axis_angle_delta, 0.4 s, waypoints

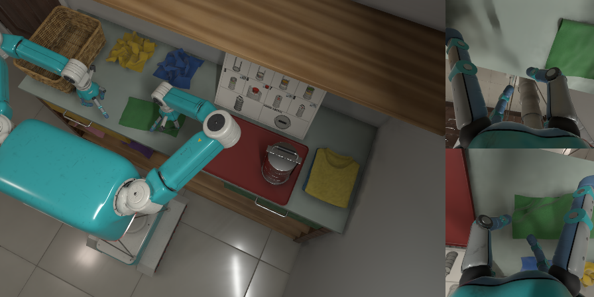R 400 -159 87, 0 -1 -100, 60 80 -1, 40, tips 0 -26 123, 96 0 109, 0 27 123, -96 0 109. L 345 167 107, 0 0 -100, 87 -50 0, 35, tips 0 24 123, 95 0 109, 0 -24 123, -95 0 109. Base. Camera -44 -583 1330, 31 14 -94, 40 -92 0

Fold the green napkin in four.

right position: 2.2 1.1 -2.1; rotation: 0.01 -0.01 1.00 27.0; thumb: 0.0 -0.1 0.0; index: 0.0 0.0 0.0; middle: 0.0 0.0 0.0; ring: 0.0 0.0 0.0
left position: 0.0 0.0 0.0; gripper: 3.5; index: 0.1 0.0 -0.1; middle: 0.0 0.0 -0.1; ring: -0.1 0.0 -0.1
